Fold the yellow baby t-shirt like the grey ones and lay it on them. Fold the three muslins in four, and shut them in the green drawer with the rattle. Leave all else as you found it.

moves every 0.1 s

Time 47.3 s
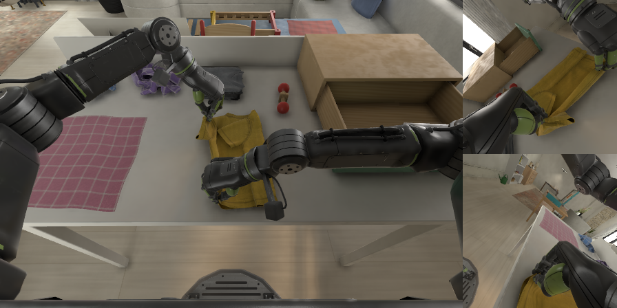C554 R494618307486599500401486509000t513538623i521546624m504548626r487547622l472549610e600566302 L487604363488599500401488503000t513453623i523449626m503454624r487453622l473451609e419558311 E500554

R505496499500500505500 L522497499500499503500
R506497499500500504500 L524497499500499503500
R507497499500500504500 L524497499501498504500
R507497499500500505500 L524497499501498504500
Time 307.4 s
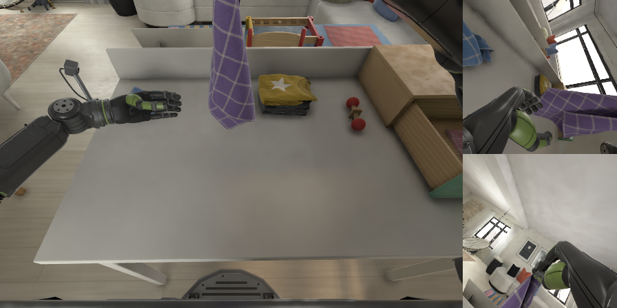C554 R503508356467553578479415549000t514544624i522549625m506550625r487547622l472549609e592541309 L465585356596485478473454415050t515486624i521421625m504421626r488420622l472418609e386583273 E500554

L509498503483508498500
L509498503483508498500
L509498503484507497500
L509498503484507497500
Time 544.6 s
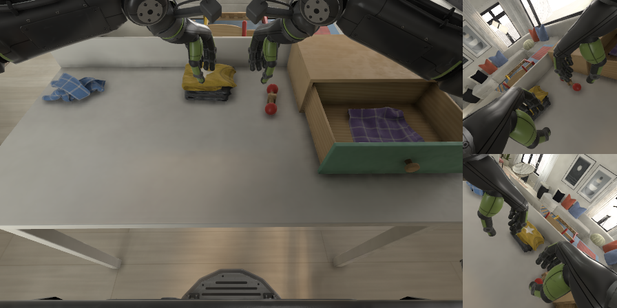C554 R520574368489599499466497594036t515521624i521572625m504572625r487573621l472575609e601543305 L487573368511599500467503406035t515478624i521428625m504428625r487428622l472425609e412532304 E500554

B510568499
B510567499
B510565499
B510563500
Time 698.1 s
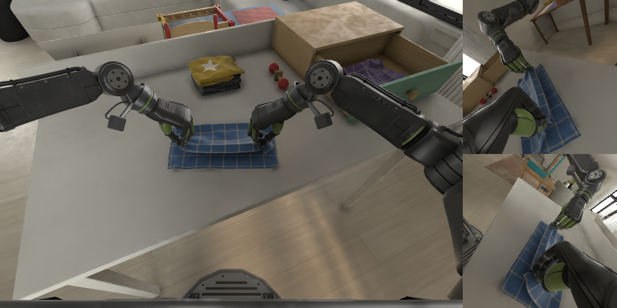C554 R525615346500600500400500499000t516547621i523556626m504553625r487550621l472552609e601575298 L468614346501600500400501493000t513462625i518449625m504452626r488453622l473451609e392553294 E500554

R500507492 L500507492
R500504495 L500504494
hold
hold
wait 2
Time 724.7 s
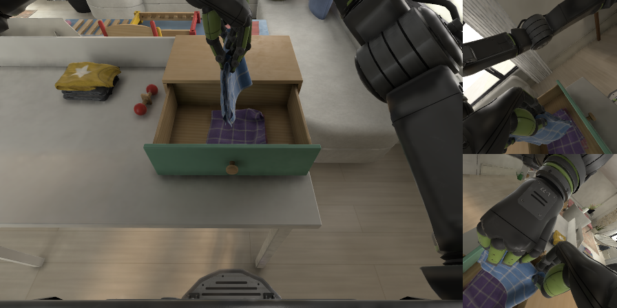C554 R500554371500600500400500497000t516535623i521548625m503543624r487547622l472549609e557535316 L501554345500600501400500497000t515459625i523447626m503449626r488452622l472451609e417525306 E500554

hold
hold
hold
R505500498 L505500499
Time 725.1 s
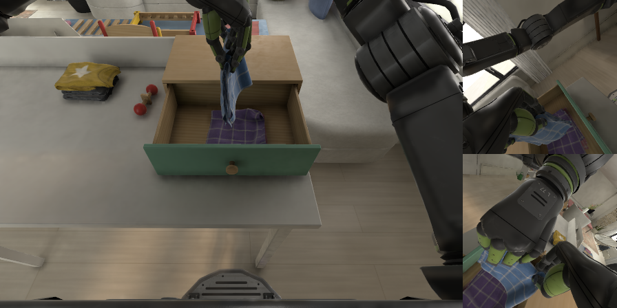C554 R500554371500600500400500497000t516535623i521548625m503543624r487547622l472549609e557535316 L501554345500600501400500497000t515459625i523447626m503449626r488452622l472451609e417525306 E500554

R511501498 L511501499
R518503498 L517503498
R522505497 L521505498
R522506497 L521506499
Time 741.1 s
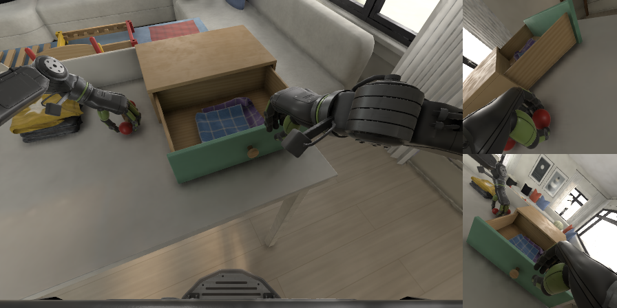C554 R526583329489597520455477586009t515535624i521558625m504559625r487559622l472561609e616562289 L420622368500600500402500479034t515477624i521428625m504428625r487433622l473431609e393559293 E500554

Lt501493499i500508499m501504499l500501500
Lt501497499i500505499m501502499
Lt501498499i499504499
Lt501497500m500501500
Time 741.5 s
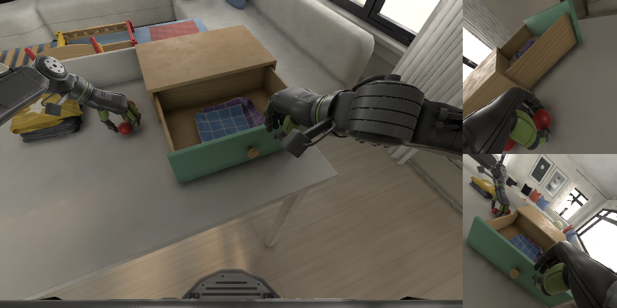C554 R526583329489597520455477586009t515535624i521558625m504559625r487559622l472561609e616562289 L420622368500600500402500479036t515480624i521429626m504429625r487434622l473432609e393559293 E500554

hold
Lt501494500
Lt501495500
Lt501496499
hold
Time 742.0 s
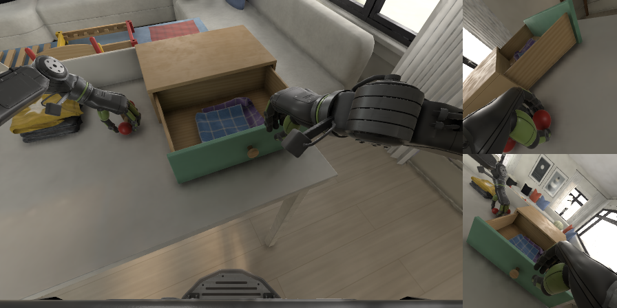C554 R526583329489597520455477586009t515535624i521558625m504559625r487559622l472561609e616562289 L420622368500600500402500479037t515480625i521429625m504428626r487434622l473433609e393559293 E500554

Lt501497500i500503500
Lt501498500i500502500
Lt501492499i500504499
Lt501487498i500507499m500503499
Lt501486498
Li500508499m500505499r500501500l500501500
Lt501488498
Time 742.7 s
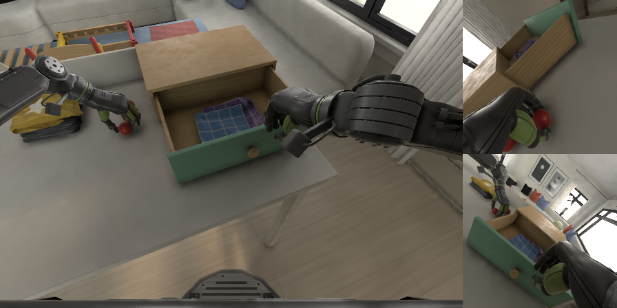C554 R526583329489597520455477586009t515535624i521558625m504559625r487559622l472561609e616562289 L420622368500600500402500479035t515479625i521429626m504429626r487435622l473433609e393559293 E500554

Lt501491498m500504499r500501500
Lt501493499i499506499m500503499
Lt501494499i499505499
Lt501494499m500502499
Lt500495499
Lt500494499
Lt501489498i500506498m500503499
Lt501484497i500509498m500504499
Lt501484497
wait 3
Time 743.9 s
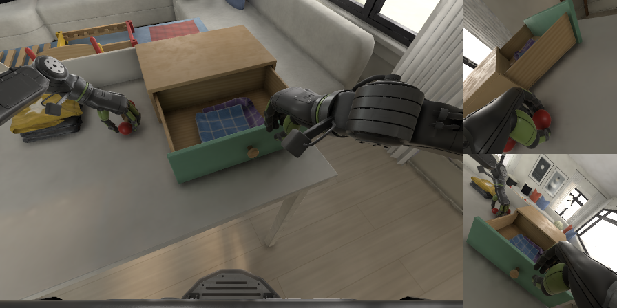C554 R526583329489597520455477586009t515535624i521558625m504559625r487559622l472561609e616562289 L420622368500600500402500479035t515479624i521429626m504429625r487436622l473433609e393559293 E500554

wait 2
L501495499
L501490498
L502484497
L502481497
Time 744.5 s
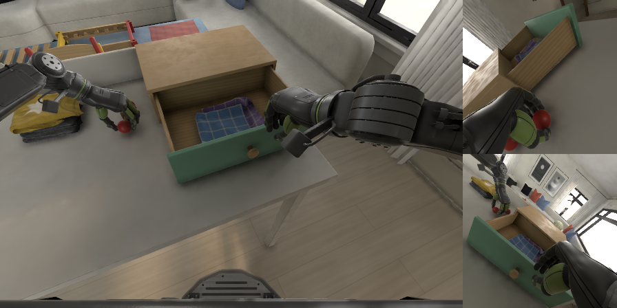C554 R526583329489597520455477586009t515535624i521558625m504559625r487559622l472561609e616562288 L420620368500600500402500479035t515479624i521429626m504429625r487436622l473433609e392558292 E500554

L502479497e497489499
L502480497e497488498
L501483498
L501488498
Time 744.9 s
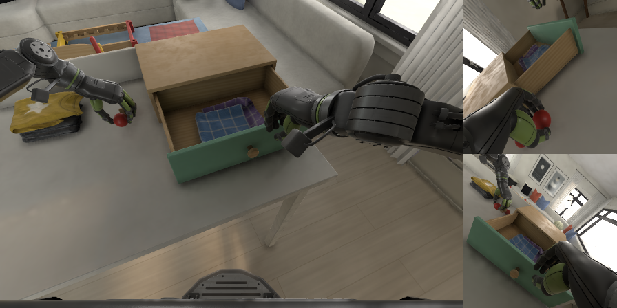C554 R526583329489597520455477586009t515535624i521558625m504559625r487559622l472561609e616562289 L420611367500600500402500479033t515478624i521429626m503430625r487436622l473433609e390553291 E500554

L501493499
L501497499
hold
hold
L501493499
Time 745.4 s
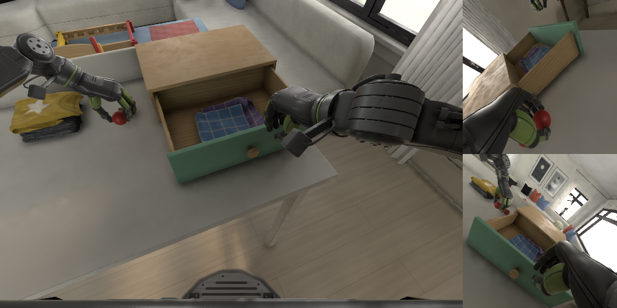C554 R526583329489597520455477586009t515535624i521558625m504559625r487559622l472561609e616562289 L420610367500600500402500479033t515478624i521429626m503429625r487436622l473433609e390553291 E500554

L501487498
L501479498
L501475498
L501473498t501487497i499509498m501505498
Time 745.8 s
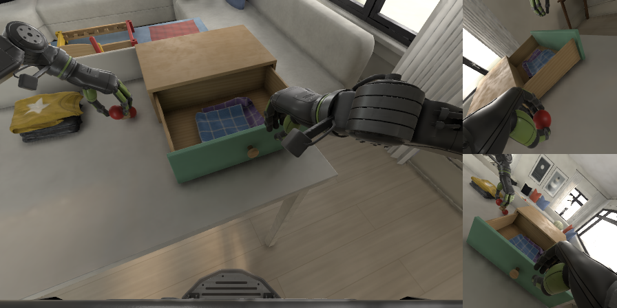C554 R526583329489597520455477586009t515535624i521558625m504559625r487559622l472561609e616562289 L420602367500600500402500479033t515477624i521430626m503429625r487436622l473433609e389550291 E500554

L502473497t501486497i499510498
L503473495500499500500t501485496i499511497m501506498
L504474494500498500500t501482496i499512497
L505475492500498500500t501481495e496487495
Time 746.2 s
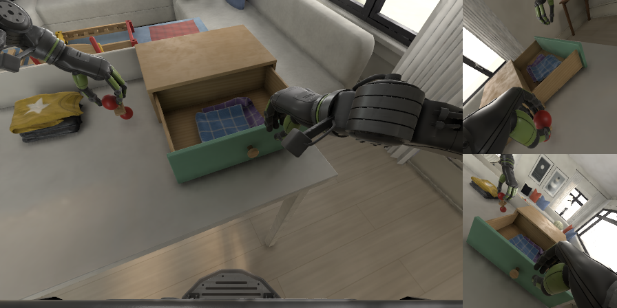C554 R526583329489597520455477586009t515535624i521558625m504559625r487559622l472561609e616562289 L421591365500600500403500478032t515477624i521430625m504430625r487436622l473433609e387546289 E500554

L507475491500498500500
L508475489500498500500
L510475489500498500500
L510475489500498500500
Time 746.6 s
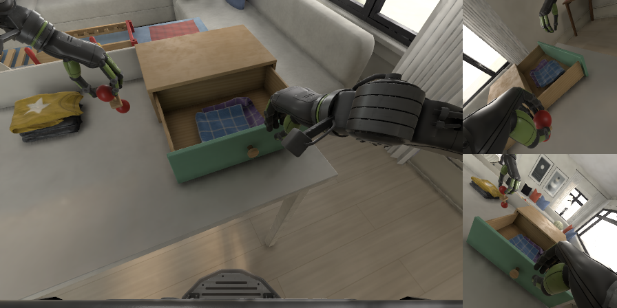C554 R526583329489597520455477586009t515535624i521558625m504559625r487559622l472561609e616562289 L424581361500600500403500475032t515477624i521430625m504430625r487436622l473433609e385541286 E500554

L510476490500497500500
L510477491
L511477492500498500500
L513477493500497499500
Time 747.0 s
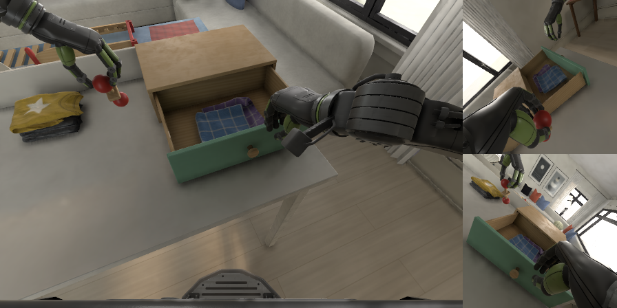C554 R526583329489597520455477586009t515535624i521558625m504559625r487559622l472561609e616562289 L429571358500600500404500472032t515477624i521430625m504430625r487436622l473433609e384538284 E500554

L515478493500497499500
L517478493500498500500e502489500
L517480493500498500500e503488502
L514483495500498500500
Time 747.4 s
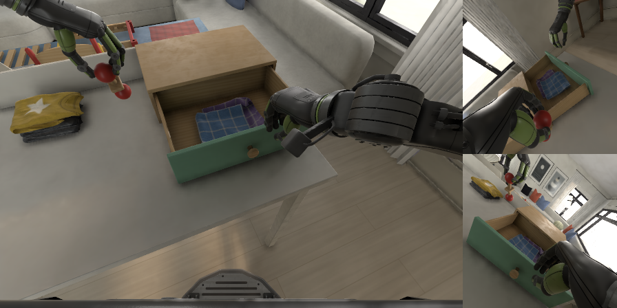C554 R526583329489597520455477586009t515535624i521558625m504559625r487559622l472561609e616562289 L434564355500600500405500468032t515477624i521430625m504430625r487436622l473433609e384534283 E500554

L511488496500498500500
L506493497
hold
hold
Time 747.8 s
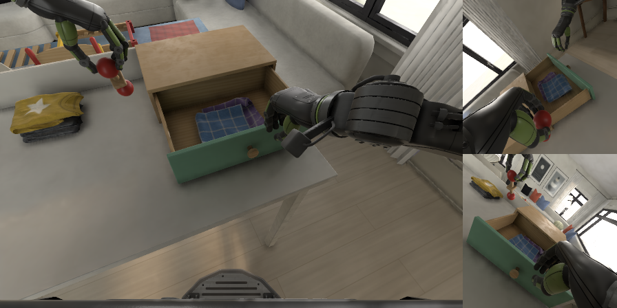C554 R526584329489597520455477586009t515535624i521558625m504559625r487559622l472561609e616562289 L438560354500600500406500466032t515477624i521430625m504430625r487436622l473433609e385533284 E500554

L506498500
L512499502
L518499503
L522500504
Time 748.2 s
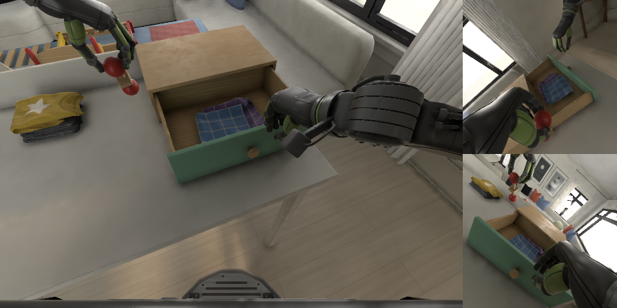C554 R526584329489597520455477586009t515535624i521558625m504559625r487559622l472561609e616562289 L442560355500600500406500466032t515477624i521430625m504430625r487436622l473433609e386533286 E500554

L524500504501499500500
L522501504
L521501503
L520502503e510496510
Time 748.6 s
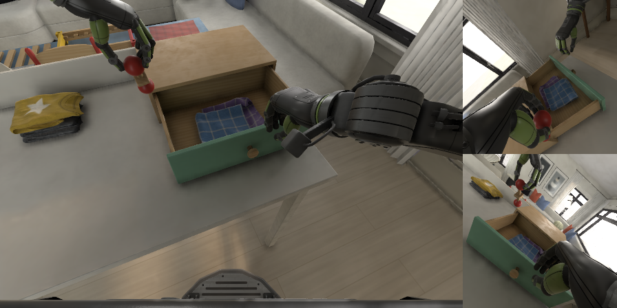C554 R526584329489597520455477586009t515535624i521558625m504559625r487559622l472561609e616562289 L452561357500600500406500465032t515477624i521430625m504430625r487436622l473433609e390532290 E500554

L519503503e509496508
L518504504500499500500
L518509504
L518513503
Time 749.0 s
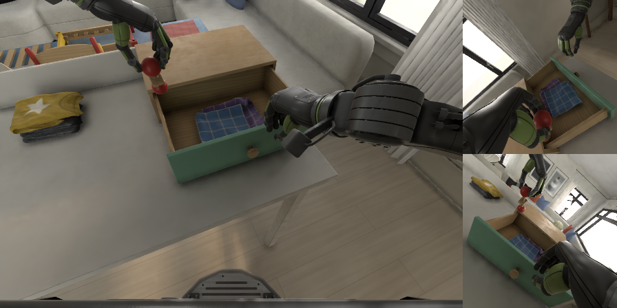C554 R526583329489597520455477586009t515535624i521558625m504559625r487559622l472561609e616562289 L460563360500600500407500465032t515477624i521430625m504430625r487436622l473433609e394531294 E500554

L517516503
L515517502
L510519501
L506519500
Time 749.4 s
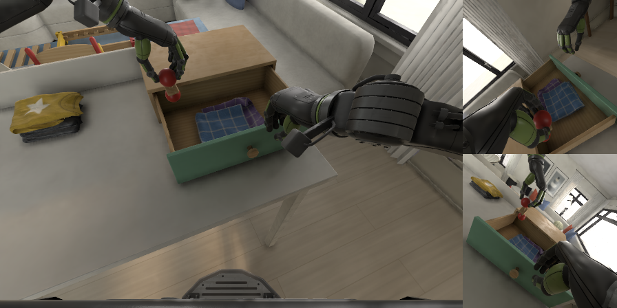C554 R526583329489597520455477586009t515535624i521558625m504559625r487559622l472561609e616562289 L466571361500600500407500464032t515477624i521430625m504430625r487436622l473433609e396534297 E500554

L503520500
L502520500e501505502
L501522499500500501500
L501521499
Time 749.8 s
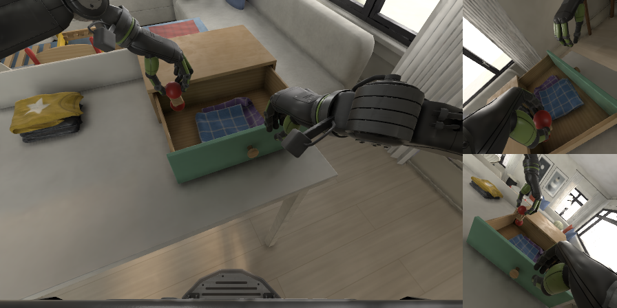C554 R526583329489597520455477586009t515535624i521558625m504559625r487559622l472561609e616562289 L467580361500600500407500464032t515477624i521430625m504430625r487436622l473433609e396537297 E500554

L501522499t500485497i499511498m500505499
L501521499500500501500t500488497i500509498m500504499
L503518497500500503500
L505516494499500504500
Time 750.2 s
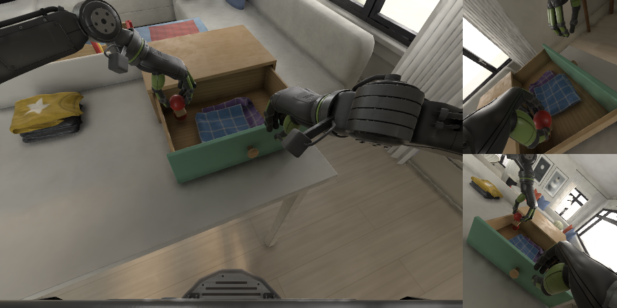C554 R526583329489597520455477586009t515535624i521558625m504559625r487559622l472561609e616562289 L468591361497600499407497464032t515477624i521430626m504430625r487436622l473433609e397541298 E500554

L509515490498500505500i499509498
L512514486498500506500
L512513485498500507500
L510515485497500508500t501486497e510495507
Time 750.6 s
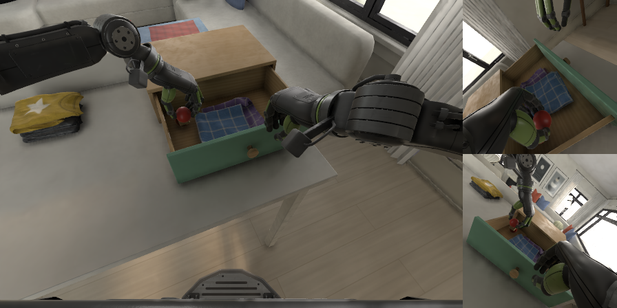C554 R526583329489597520455477586009t515535624i521558625m504559625r487559622l472561609e616562289 L471596357490599497407489464032t515477624i521430625m504430625r487436622l473433609e399541300 E500554

L509516486497500508500t501487497e513495509
L509517487497500508500e512497508
L507518487496500508500t501487498e515499510
L506517488496500508500
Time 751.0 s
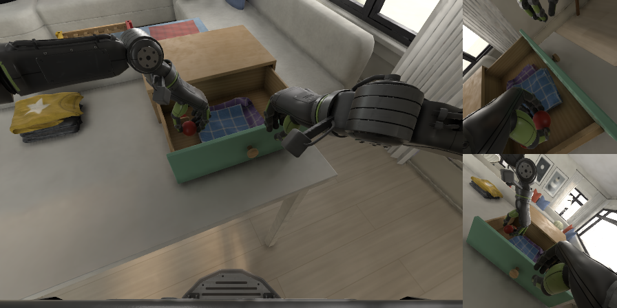C554 R526583329489597520455477586009t515535624i521558625m504559625r487559622l472561609e616562289 L475604351478597492409476465032t515478624i521431625m504430625r487436622l473433609e405539304 E500554

L504517489497500508500
L502518489497500508500
L501516491498500506500t501485497
L500511494498500504500
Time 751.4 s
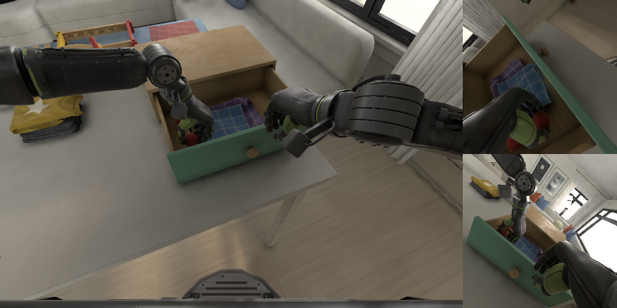C554 R526583329489597520455477586009t515535624i521558625m504559625r487559622l472561609e616562289 L476612347466593487413464467033t515478625i521431625m504430625r487436622l473433609e409540307 E500554

L499505496
L499501498500500501500t502484496i500509498m500507499r500502500l500502500
Lt501489497i500505499m500507499r500503500l500503500
Lt499496499i500502500r500504500l500504500
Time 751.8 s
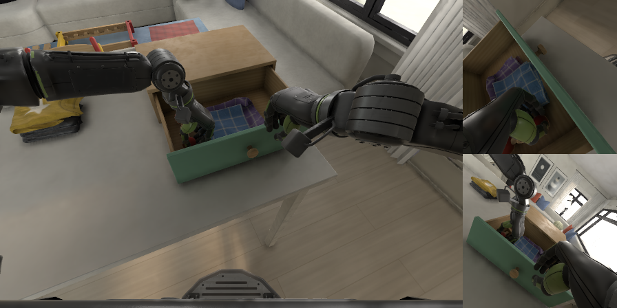C554 R526583329489597520455477586009t515535624i521558625m504559625r487559622l472561609e616562289 L476614346463592487414461467015t517466622i521440623m504433625r487436622l473434609e410540307 E500554

Lt499498500i500500501
Lt498502500i500495501m500501500r500499500l499498500
L499499499499500499500t498509501i500489501m500495500r500491500l499490500
Lt498514501i500485501m500490500r500490500l500489500
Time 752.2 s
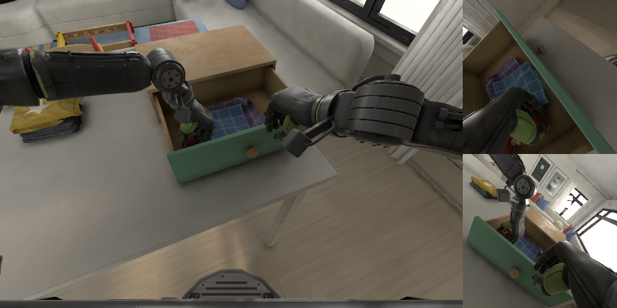C554 R526583329489597520455477586009t515535624i521558625m504559625r487559622l472561609e616562289 L476614346464592486414461468020t516470623i521436624m504433625r487435622l472433609e410541307 E500554

L499498499m500491501r500489500l500489500
L500496499
L501493499
L501488500501500499500
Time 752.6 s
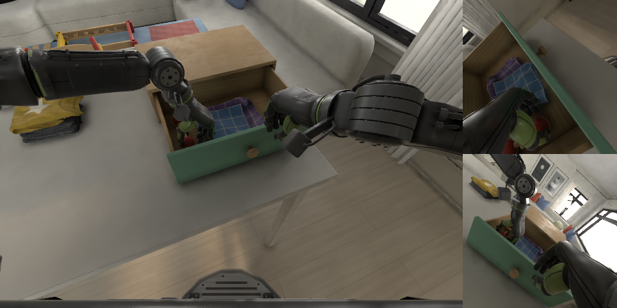C554 R526583329489597520455477586009t515535624i521558625m504559625r487559622l472561609e616562289 L476613346464592486414461468041t515481624i521425625m504425626r487425622l472423609e410540307 E500554

L501484500501500498500
L501478499501500496500
L500472499502500494500
L497466498503500493500e485488489
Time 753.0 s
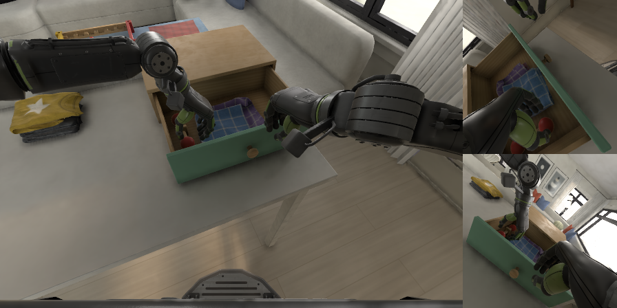C554 R526583329489597520455477586009t515535624i521558625m504559625r487559622l472561609e616562289 L476604346469594488412467467042t515481624i521425625m504425626r487424622l472423609e407538305 E500554

L494463496503499492500e482487486
L490462492503498492500e477490482
L485462488503496492500e474491478
L479465483503493492500
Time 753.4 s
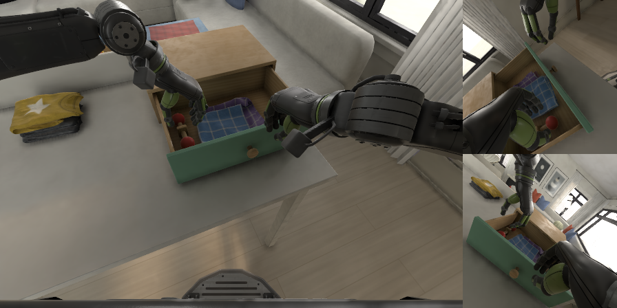C554 R526583329489597520455477586009t515535624i521558625m504559625r487559622l472561609e616562289 L474590344479598492409478464042t515481624i521425625m504425626r487424622l472423609e397532297 E500554

L473470478503491493500
L467477473503490494500
L463482470503489494500
L461488467502489495500
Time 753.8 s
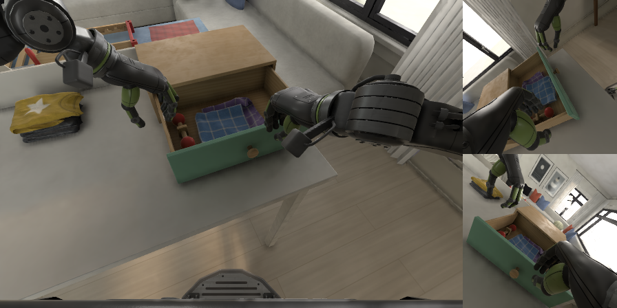C554 R526583329489597520455477586009t515535624i521558625m504559625r487559622l472561609e616562289 L460578333492600495415491449042t515481624i521425625m504425626r487424622l472423609e381533279 E500554

L460492466502489496500
L460496465502489497500
L460498465502489497500
L462499467502489498500
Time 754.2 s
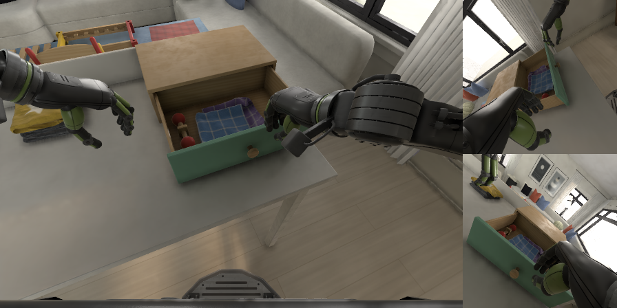C554 R526583329489597520455477586009t515535624i521558625m504559625r487559622l472561609e616562289 L442576318499600499424498435042t515481624i521425625m504425626r487424622l472423609e370542253 E500554

L463499469501490498500
L467499473500492499500
L472499477500493500500
L480499484500495501500e503515475
